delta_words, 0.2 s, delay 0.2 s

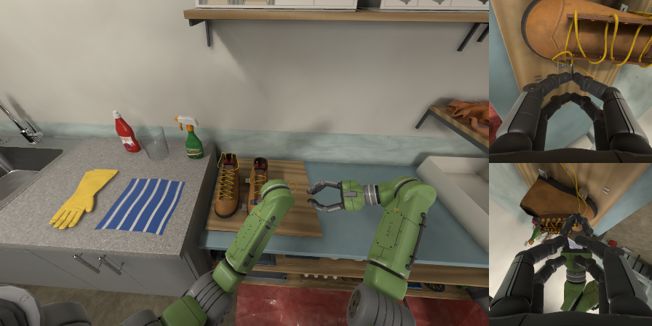R 238 508 394, -79 50 34, -1 56 -83, 14, tips 18 -15 146, 18 15 147, -18 14 147, -18 -15 147. L 134 609 439, 18 84 52, -3 -52 85, 1, tips 18 9 147, 18 -7 147, -18 -5 146, -18 7 146. Base. Camera 727, 0 67 74, 100 0 0

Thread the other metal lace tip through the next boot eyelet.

R left 4 up 5 away 4 tipnear 3 tipleft 3 open 1t500500501i500500500m500500500r500500500 L left 4 up 30 near 15 tipnear 7 cw 2 tipright 17 close 1t500493497i500510496m500509496r500492497 B500500500
